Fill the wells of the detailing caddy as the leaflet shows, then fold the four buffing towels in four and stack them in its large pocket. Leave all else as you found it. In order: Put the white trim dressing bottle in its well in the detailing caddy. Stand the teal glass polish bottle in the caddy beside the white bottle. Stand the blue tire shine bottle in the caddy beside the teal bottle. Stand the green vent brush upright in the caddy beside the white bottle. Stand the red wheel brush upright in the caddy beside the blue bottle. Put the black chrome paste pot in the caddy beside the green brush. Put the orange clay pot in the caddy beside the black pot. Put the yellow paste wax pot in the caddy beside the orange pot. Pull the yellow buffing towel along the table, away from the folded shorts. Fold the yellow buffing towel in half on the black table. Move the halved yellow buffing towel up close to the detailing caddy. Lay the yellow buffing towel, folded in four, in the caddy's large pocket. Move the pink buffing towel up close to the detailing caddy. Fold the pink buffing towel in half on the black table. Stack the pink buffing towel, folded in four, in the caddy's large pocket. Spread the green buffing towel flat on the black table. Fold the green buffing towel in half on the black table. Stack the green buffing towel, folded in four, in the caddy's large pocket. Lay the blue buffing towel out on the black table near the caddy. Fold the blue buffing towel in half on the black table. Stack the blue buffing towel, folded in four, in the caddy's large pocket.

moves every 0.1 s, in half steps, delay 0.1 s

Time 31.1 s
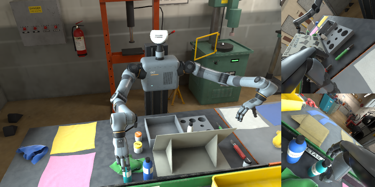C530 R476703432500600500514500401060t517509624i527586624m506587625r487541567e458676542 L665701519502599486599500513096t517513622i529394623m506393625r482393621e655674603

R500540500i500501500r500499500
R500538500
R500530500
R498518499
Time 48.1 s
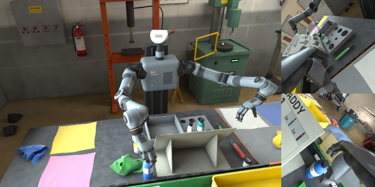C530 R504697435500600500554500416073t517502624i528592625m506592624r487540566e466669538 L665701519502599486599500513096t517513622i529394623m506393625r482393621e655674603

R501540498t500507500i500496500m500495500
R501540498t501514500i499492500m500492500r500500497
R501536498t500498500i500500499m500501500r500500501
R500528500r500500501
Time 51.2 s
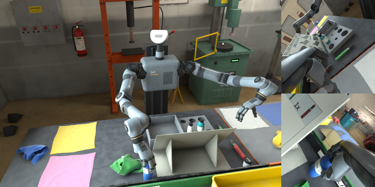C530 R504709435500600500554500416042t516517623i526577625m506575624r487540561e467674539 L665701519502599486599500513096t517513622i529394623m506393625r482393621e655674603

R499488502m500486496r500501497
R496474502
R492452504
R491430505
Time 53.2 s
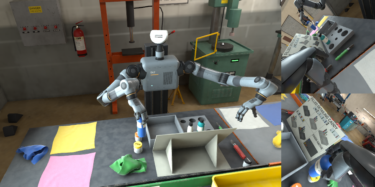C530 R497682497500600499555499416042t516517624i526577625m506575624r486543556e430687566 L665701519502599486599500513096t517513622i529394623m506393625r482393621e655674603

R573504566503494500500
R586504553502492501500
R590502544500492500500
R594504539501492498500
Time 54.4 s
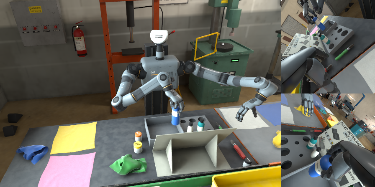C530 R554685526499600500567501426042t516517624i526577625m506575624r486543556e459685546 L665701519502599486599500513096t517513622i529394623m506393625r482393621e655674603

R592502538500492497500
R592502535498492499500t504527494
R592502530500492500500
R591502521500492497500
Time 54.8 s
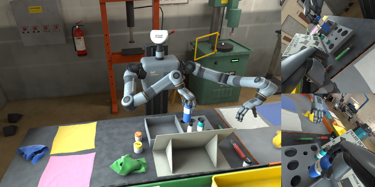C530 R575686533499600500572501430042t517517624i526577625m506575624r486543556e476682541 L665701519502599486599500513096t517513622i529394623m506393625r482393621e655674603

R587502506500492497500
R581502485501492498500
R573502469500492497500e548470497
R567502458500492497500e533450491
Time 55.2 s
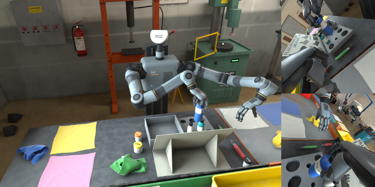C530 R594687533499600501576501435042t518516624i526577625m506575624r486543556e492678541 L665701519502599486599500513096t517513622i529394623m506393625r482393621e655674603

R559502452498492499500e527438488
R553502450500494497500e528448494
R542514457500496497500e524476502
R527528466
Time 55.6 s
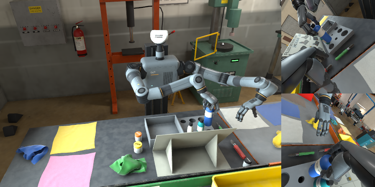C530 R607689523499600500579501439042t518516624i526577625m506575624r486543556e499667539 L665701519502599486599500513096t517513622i529394623m506393625r482393621e655674603

R512534476500498497500
R501534483
R496526489
R497514495
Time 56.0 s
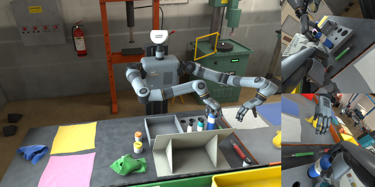C530 R609697519500600500580500440042t518516624i526577625m506575624r486543556e501668540 L665701519502599486599500513096t517513622i529394623m506393625r482393621e655674603

R498506499
hold
Rt501527493
hold
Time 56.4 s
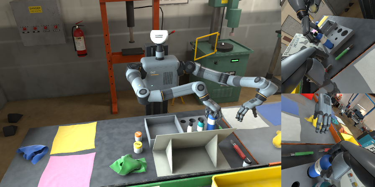C530 R609698518500600500580500440042t518516624i526577625m506575624r486543556e501669540 L665701519502599486599500513096t517513622i529394623m506393625r482393621e655674603

hold
R500498500
hold
R499500502
R499504502
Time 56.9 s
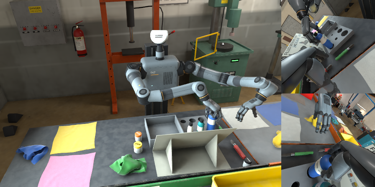C530 R609698518500600500580500440042t517517623i526577625m506575625r486543556e501669540 L665701519502599486599500513096t517513622i529394623m506393625r482393621e655674603

R497508500503500500500
R498508499
R500508500
R499510502
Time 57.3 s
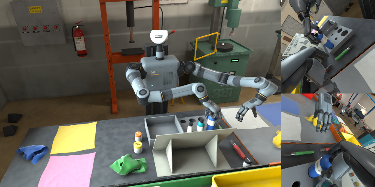C530 R609700518500600501580501440042t517517623i526577625m506575625r486543556e500670541 L665701519502599486599500513096t517513622i529394623m506393625r482393621e655674603

R499510502
R500506500
R500502500
hold
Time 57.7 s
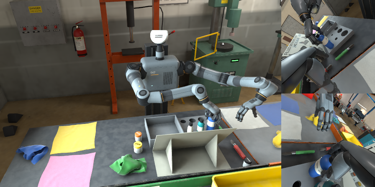C530 R609703518500600501580501440042t517517623i526577625m506575625r486543556e500672541 L665701519502599486599500513096t517513622i529394623m506393625r482393621e655674603

hold
R499498502
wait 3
R500500500
R500502500
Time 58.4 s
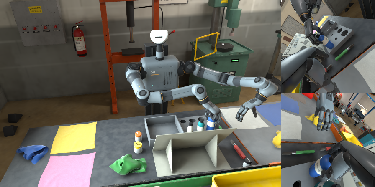C530 R609703518500600501580501440042t517517623i526577625m506575625r486543556e500672541 L665701519502599486599500513096t517513622i529394623m506393625r482393621e655674603

R500506500
R499510502
R499512502
R498512499
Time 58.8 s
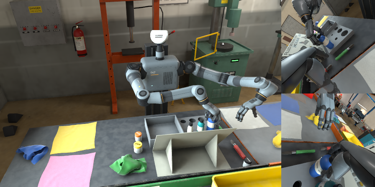C530 R609705518500600501580501440042t517517623i526577625m506575625r486543556e500673541 L665701519502599486599500513096t517513622i529394623m506393625r482393621e655674603

R498512499
R499510502
R499506502
R500504500
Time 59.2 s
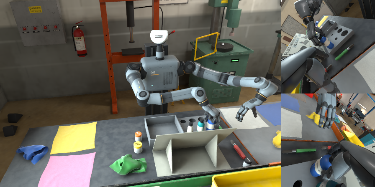C530 R609708518500600501580501440042t517517623i526577625m506575625r486543556e500674541 L665701519502599486599500513096t517513622i529394623m506393625r482393621e655674603

R500502500
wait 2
R500502500t502520496i499490498m500490497
Rt501507499i500497499m500496499
Rt500499500i500501500m500501500
Rt500499500i500501500
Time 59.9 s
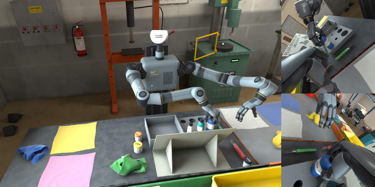C530 R609708518500600501580501440044t517515623i526578624m506576625r486543556e500674541 L665701519502599486599500513096t517513622i529394623m506393625r482393621e655674603

Rt500499500i500502500m500502500
Rt500498500i500502500m500502500
Rt500495500i501506500m500506500r500499502
Rt500489500i501510500m500511500r500499505
Rt500491500m500510500r500497507
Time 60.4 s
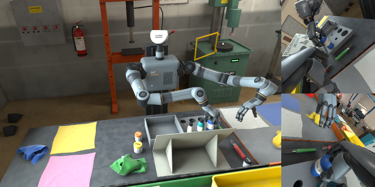C530 R609708518500600501580501440053t516511623i527582625m506580625r487542557e500674542 L665701519502599486599500513096t517513622i529394623m506393625r482393621e655674603

Rm500507500r500498507
Rt500499500r500499505
Rr500500503
Rr500500502
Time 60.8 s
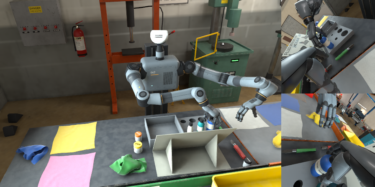C530 R609708518500600501580501440068t516504623i527589625m506589625r487540565e500674542 L665701519502599486599500513096t517513622i529394623m506393625r482393621e655674603

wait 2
R500496500 L500494500
R500484500e498480499 L500484500e500484500
R499468502e498464499 L499468502e500468503
R499454502e500456500 L499454502e500458500
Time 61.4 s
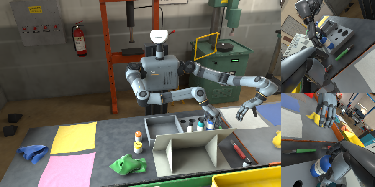C530 R609707518500600501580501440068t516504623i527589625m506589625r487540567e500673541 L665699519502599486599500513096t517513622i529394623m506393625r482393621e655673603

R499448502e501454498 L499446502e501454498
R500452500e501456498 L500452500e501456498
R498462499e500462500 L500462500e500462500
R500464500e500462500 L500464500e500462500
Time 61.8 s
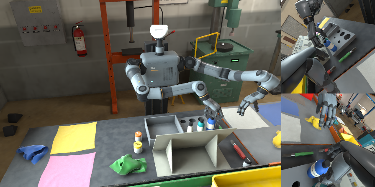C530 R609696518500600501580501440068t516504623i527589625m506589625r487540567e500663541 L665689519502599486599500514096t517513622i529394623m506393625r482393621e656663603

R500462500e502462501 L500460500e500462500
R499460502e502462501 L500460500e500462500
R499468502e500464500 L497468500e499464502
R500484500e499474502 L497484500e500474503
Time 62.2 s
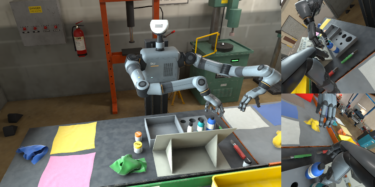C530 R609688518500600501580501440068t516504623i527589625m506589625r487540567e500655541 L665680519502599486599500513096t517513622i529394623m506393625r482393621e655655603

L500496500
hold
hold
hold
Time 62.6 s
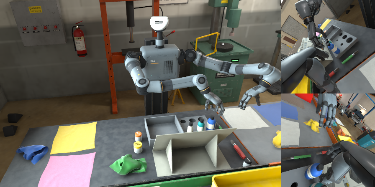C530 R609686518500600501580501440068t516504623i527589625m506589625r487540567e500651541 L665679519502599486599500513096t517513622i529394623m506393625r482393621e655652603

hold
hold
Lr501513502
Lr504545493
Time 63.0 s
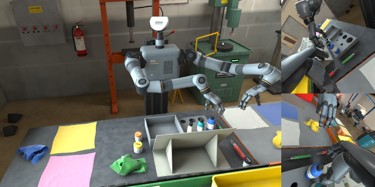C530 R609686518500600501580501440068t516504623i527589625m506589625r487540567e500651541 L665678519502599486599500513096t517513622i529394623m506393625r482393621e655652603

Lr505561469
Lr503550451
Lr501524454
hold
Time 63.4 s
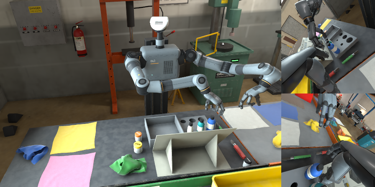C530 R609686518500600501580501440068t516504623i527589625m506589625r487540567e500651541 L665678519502599486599500513096t517513622i529394623m506393625r487458584e655652603

hold
R487498507t500499500 L492508504t500499500i500501500m500501500r500500496e504496514
R472496516t500497500i500503500m500504500 L480518509t500494502i499506501m500507500r500500498e509494527
R451492530 L462534518499502502500t500488502i499511501m500512500e508508542
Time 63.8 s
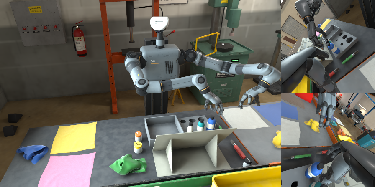C530 R607686519500600501580501440068t516504623i527589625m506589625r487540567e499652541 L664680520502599486599500514096t517513622i529395624m506394625r487460567e656651604

R429488541499500502500m500503500 L450546524497502500500t500486502i499514501m500512500
R418488545i500501500 L443554526497502500500t500489500i499513500m500512500
R414490544499500502500 L440556527497502500500t500491499i499512500m500512500
R410500536 L442558528t500491499i499511500m500512500
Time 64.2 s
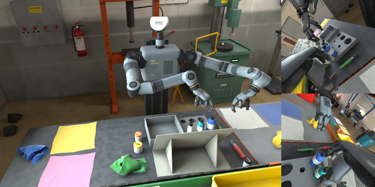C530 R592683528500600500580500440074t516502623i528592625m506593625r487540567e486655540 L653690525502599485599500512071t517498624i527411625m506409625r487460567e657655614

R406508525 L445558528497502500500t500488500i499512500m500512500e489538540
R406518509 L446558526t500488500i500505500m500510500
R407526492499500502500 L453556524499502502500t500496500i500505500m500505500
R408532480e405506529 L462554518t500497500m500504500
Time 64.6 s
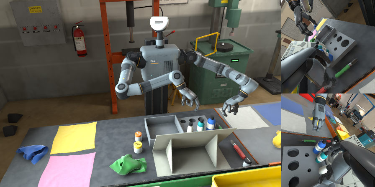C530 R572686532500600500580499440074t516502623i528592625m506593625r487540567e466659542 L641703531502599483599500511046t517485624i526422625m506423625r487460567e655662624

R412536476e409500534 L469552513500502500500t500497500
R414538473e412498540 L477550510498502499500t500494499i500503499m500504499r500500499
R414538473 L484550508t500499500i500501500m500501500r500499500
R416536474 L489546507t500499500r500500501
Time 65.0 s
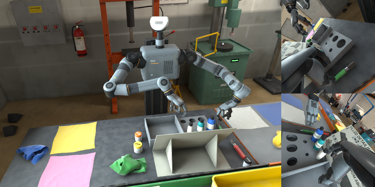C530 R553694526500600499580499440074t516502623i528592625m506593625r487540567e446660550 L635714533502598483599500510039t517481623i526426624m506426624r487460566e653667628

R422532476 L491542505m500499500r500500501
R443526482 L495530503m500499500
R464516487 L496520502
R482508493
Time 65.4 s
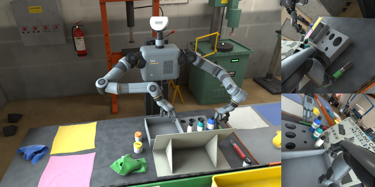C530 R538700522500600499580499440074t516502623i528592625m506593625r487540567e432658560 L633722534502598482599500510040t517481623i526425625m506425624r487460567e651670629

hold
hold
hold
L502506501
L502514501
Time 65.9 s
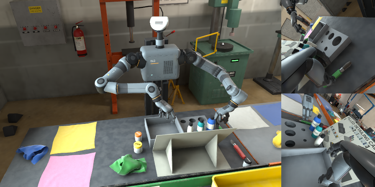C530 R537701522500600499580500439074t516502623i528592625m506593625r487540567e430658561 L633723534502598482599500510040t517481623i526425625m506425624r487460567e651670629

L500528500
L500536500
L502534501
L503526500
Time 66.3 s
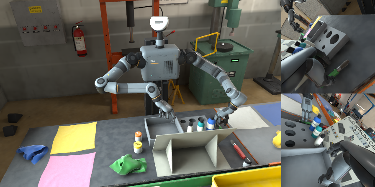C530 R537701522500600499580500439074t516502623i528592625m506593625r487540567e430658561 L633729535502598483599500510040t517481623i526425625m506425624r487460567e650672629

L500518500
L500514500
L500510500
hold
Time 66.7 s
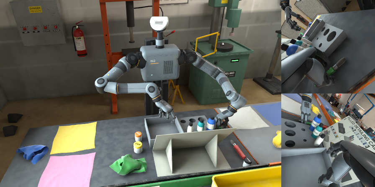C530 R537700522500600499580500439074t516502623i528592625m506593625r487540567e430658561 L633733535502598483599500510040t517481623i526425625m506425624r487460567e649674629

L500502500
hold
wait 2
Lt500495500i499505500m500505500
hold
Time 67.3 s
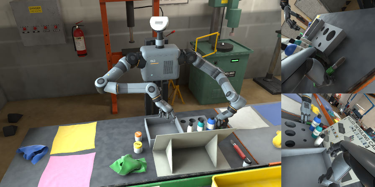C530 R537701522500600499580500439074t516502623i528592625m506593625r487540567e430658561 L633734534502598482599500510040t517481623i526425625m506425624r487460567e649674628

Li499505500
Lt500496500i499506500m500505500
Li499506500m500505500
Lt500496500i499506500
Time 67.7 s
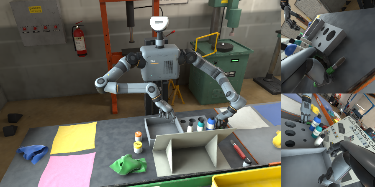C530 R537701522500600499580500439074t516502623i528592625m506593625r487540567e430658561 L633734534502598482599500510029t517476623i525431625m506431624r487460567e649674628

Lt500496500i499506500m500505500
Lt500496500i499506500m500505500
Lt500496500i499506500m500505500
Lt500496500i499506500m500505500
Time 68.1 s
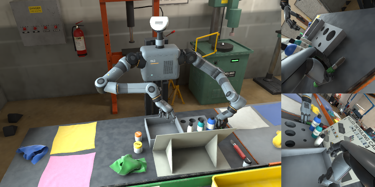C530 R537701522500600499580500439074t516502623i528592625m506593625r487540567e430658561 L633734535502598482599500510018t517472624i525439625m506437624r487460567e649674628

Lt499500500i500502499m500505500
Li500501499m500505500
Lt500497500i500504499m500501500
Lt501489498i499507499m500502499r500500498
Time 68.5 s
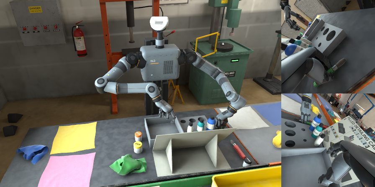C530 R537700522500600499580500439074t516502623i528592625m506593625r487540567e430658561 L633734535502598482599500510014t517472624i525442625m506442625r487460567e649674628

Lt502481495i499510497m500505497r500500497
Lt503477492i499512495m500508495
Lr500500497
Lt503478493i499513496m500509496r500500497
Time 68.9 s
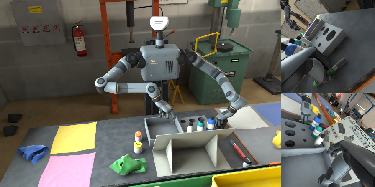C530 R537700522500600499580500439074t516502623i528592625m506593625r487540567e430658561 L633734535502598482599500510011t516470624i524443625m506442624r487460565e649674628

Lt503479493r500500497
Li499514495r500500497
hold
L500496500502498501500r500500497
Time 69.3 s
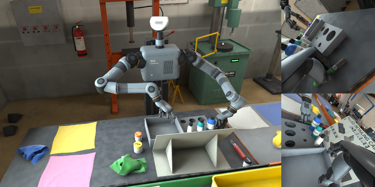C530 R537700522500600499580500439074t516502623i528592625m506593625r487540567e430658561 L633734535502598482599500510010t516469624i524443626m506442624r487460561e649674628

L502484501504496501500
L503464502507492501500
L505444504510486503500r500499498
L506434505513482506500
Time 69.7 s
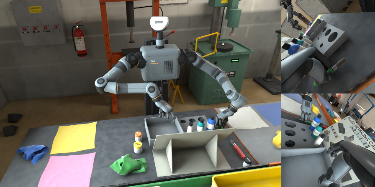C530 R537701521500600499580500439074t516502623i528592625m506593625r487540567e430658561 L634730535502599486599500513010t516469624i524443626m506442624r487460558e650672629

L506432505516478505500
L505440504518476509500r500498499
L499454504517476514500
L499468504516476515500
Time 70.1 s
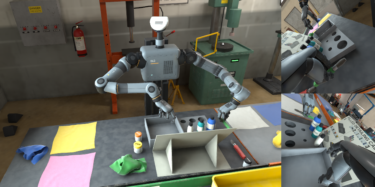C530 R537700522500600499580500439074t516502623i528592625m506593625r487540567e430658561 L635716536498600497596502529010t516469624i524443626m506442624r487458557e652668629

L499474504518476517500
L496478505518476517500
L496480505515476517500
L496484505515478517500
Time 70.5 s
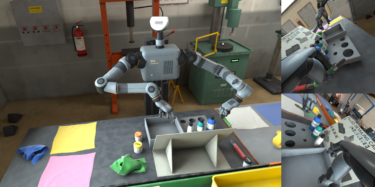C530 R537700522500600499580500439074t516502623i528592625m506593625r487540567e430658561 L634710537486599509588509547010t516469624i524443626m506442624r486457556e653667629

L496486505515476517500
L496486505515476517500
L496488505513476518500
L495488506513476518500
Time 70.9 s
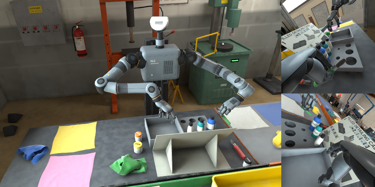C530 R537701522500600499580500439074t516502623i528592625m506593625r487540567e430658561 L633706539471594516577513563010t516469624i524443626m506442624r486457556e653667631

L493488505516478518500e502496514
L493490505516478518500
L495492506513476518500
L494492508513476518500
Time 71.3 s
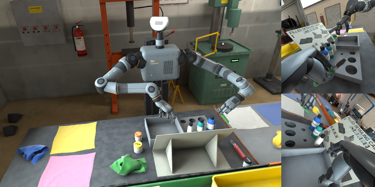C530 R537701522500600499580500439074t516502623i528592625m506593625r487540567e430658561 L631704540455587520562514577010t516469624i524443626m506442624r486457556e653667634

L492492507513476518500
L491492505512476517500
L489492504512476517500
L492494504509480515500t504479493
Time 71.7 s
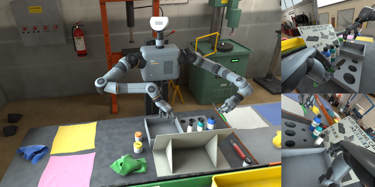C530 R537700522500600499580500439074t516502623i528592625m506593625r487540567e430658561 L629701541440578518545513588010t516469624i524443626m506442624r486457556e651668639

hold
hold
hold
L493498502505490509500
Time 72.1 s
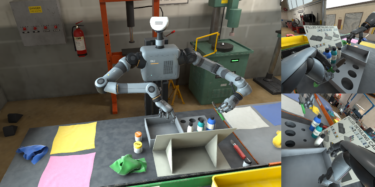C530 R537700522500600499580500439074t516502623i528592625m506593625r487540567e430658561 L628701542434573516536512593010t517469624i524443626m506442624r486457556e650669642

L486496504509478517500
L485494506509474517500
L482494506509474517500
L481496505508474519500
